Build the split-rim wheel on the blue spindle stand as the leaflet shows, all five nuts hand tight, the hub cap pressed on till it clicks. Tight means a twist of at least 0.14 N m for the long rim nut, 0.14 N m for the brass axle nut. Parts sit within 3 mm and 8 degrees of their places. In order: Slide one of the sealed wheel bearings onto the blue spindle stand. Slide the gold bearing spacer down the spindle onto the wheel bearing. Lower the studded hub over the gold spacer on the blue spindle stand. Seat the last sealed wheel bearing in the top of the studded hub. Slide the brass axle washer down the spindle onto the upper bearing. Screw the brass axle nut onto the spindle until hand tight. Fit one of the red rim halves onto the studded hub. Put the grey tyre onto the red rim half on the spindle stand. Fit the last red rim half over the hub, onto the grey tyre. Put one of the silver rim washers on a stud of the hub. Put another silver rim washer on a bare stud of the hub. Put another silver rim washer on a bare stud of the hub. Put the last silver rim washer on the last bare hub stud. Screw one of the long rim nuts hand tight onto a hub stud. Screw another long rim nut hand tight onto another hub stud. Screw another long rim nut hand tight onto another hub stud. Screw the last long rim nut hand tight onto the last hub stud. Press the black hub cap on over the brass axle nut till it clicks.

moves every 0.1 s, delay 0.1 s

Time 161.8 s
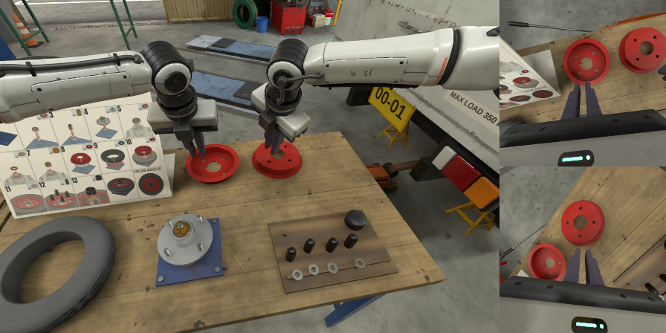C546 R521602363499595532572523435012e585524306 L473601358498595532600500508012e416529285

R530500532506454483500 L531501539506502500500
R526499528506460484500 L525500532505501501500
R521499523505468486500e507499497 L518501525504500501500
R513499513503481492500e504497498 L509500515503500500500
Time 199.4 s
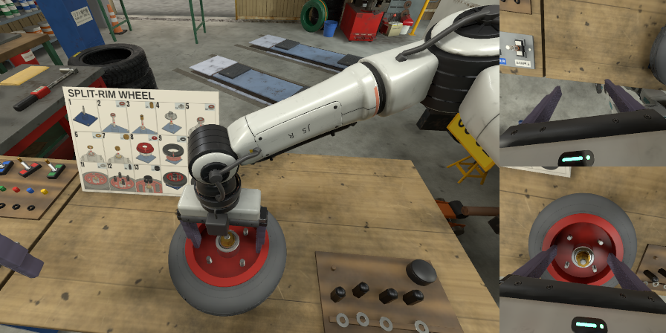C546 R492618301500600500600500491121e562525309 L404594278500600500599500517104e367534213

hold
hold
R500501500500500500490
hold
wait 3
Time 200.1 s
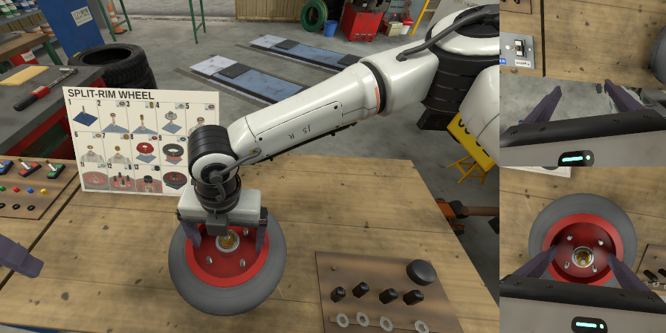C546 R492618301500600500600500491117e562525309 L404594278500600500599500517104e367534213

hold
hold
hold
R500489500
R501477500500499500460
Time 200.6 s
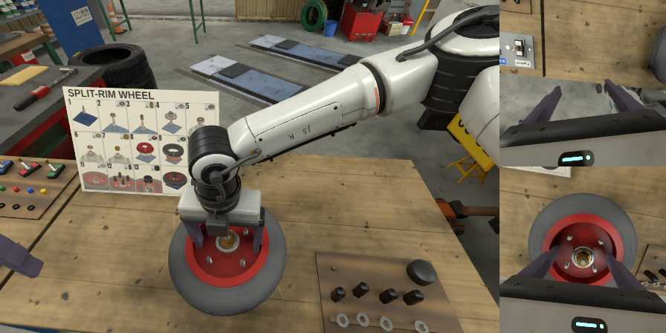C546 R492617300500600500600500491111e562525309 L404594278500600500599500517104e367534213

R508468499500495500460
R517466498500489500460e522481495
R534476495499477500500e537484493
R551489492499466499500
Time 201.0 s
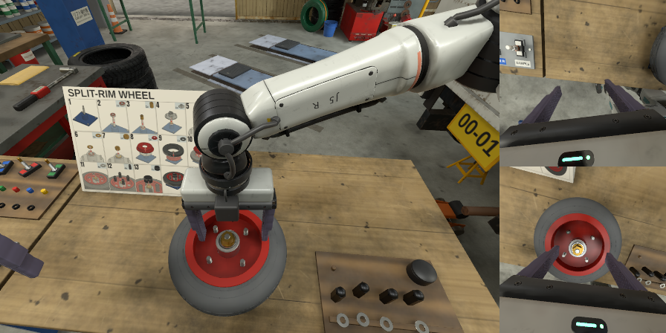C546 R498604300499600501600501505100e568518308 L404594278500600500599500517104e367534213

R559497490500462499460
R560500490500462500465
R557502491499463499500
R551503492499466499500
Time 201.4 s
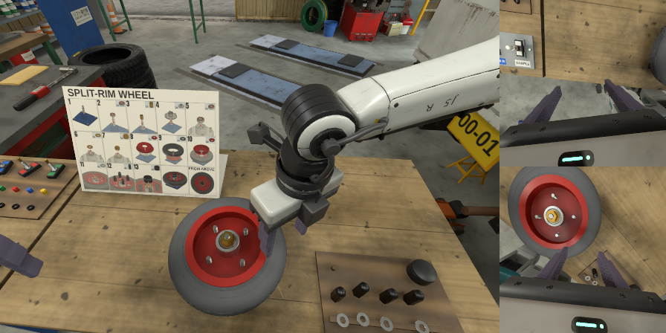C546 R523602295499600500581501558062e594518302 L404594278501600500599499517104e367534213

R542503493500473499500e540505475
R532502495500480499500e528504479
R517501498500488499500
R506501499
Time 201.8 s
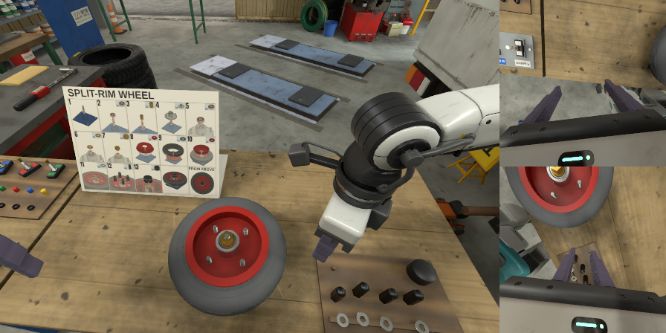C546 R540603293499600500554501584036e613521291 L404594278500600500599500517104e367534213

R501500500
hold
B499500499
B496500489
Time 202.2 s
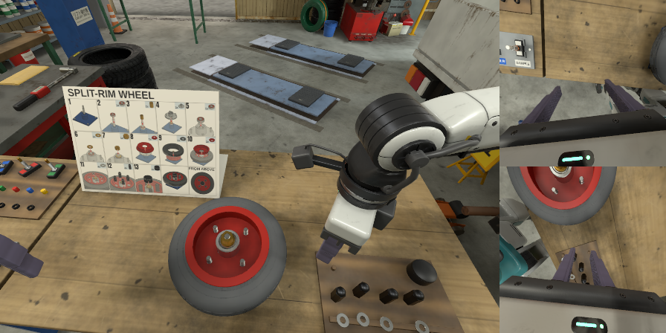C546 R540603292499600500553500585036e614522290 L404594278500600500599500517104e367534213

B490500473
L501499500 B484501456
B481501446
R501500499 L501500500 B480501443
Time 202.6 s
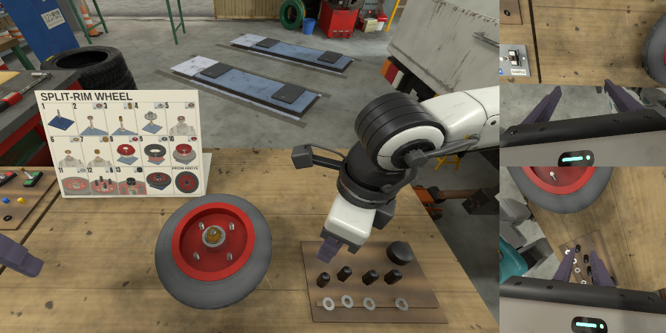C547 R540603292500600500553500585036e612522293 L404594278500600500599500517104e367534211

B481501447
B485501459
L499500500 B492500476
R499500501
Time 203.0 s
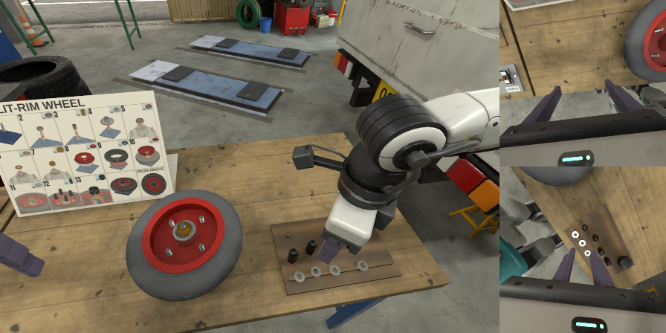C546 R540603293499600500553500585036e614522291 L404594278500600500599500517104e367534213

L498501500
R499500501
hold
L501499500
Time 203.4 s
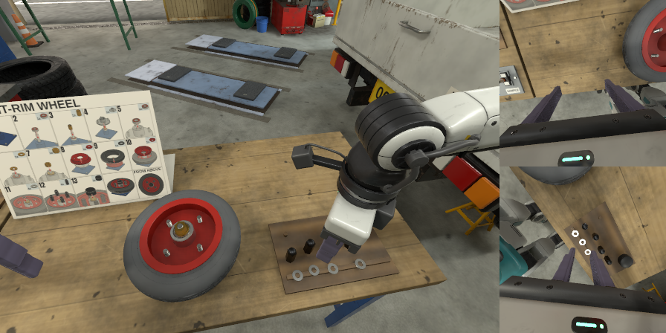C546 R540603293499600500553500585036e615522290 L404594278500600500599500517104e367534213

hold
hold
hold
R500513500
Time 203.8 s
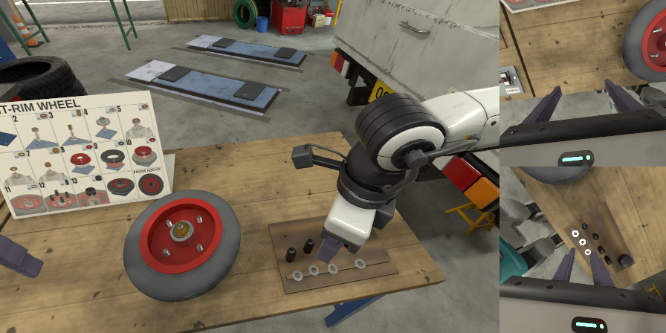C546 R540603293499600500553500585036e614522290 L404594278500600500599500517104e367534213

R500528500
R500539499
R500544499
R500543499e492520508
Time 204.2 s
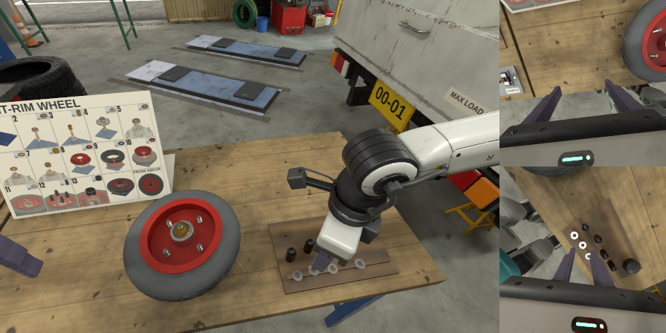C546 R540616292500600499553501585036e613527292 L404594278500600500599500517104e367534213

R500537500e492515507
R500528500e496513504
R500519500
R500509500
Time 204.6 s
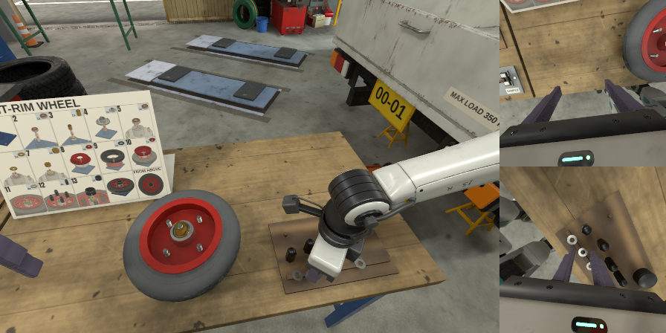C546 R540631292500600500553501585036e610534295 L404594278500600500599500517104e367533213

hold
hold
R500500500500500500476
hold
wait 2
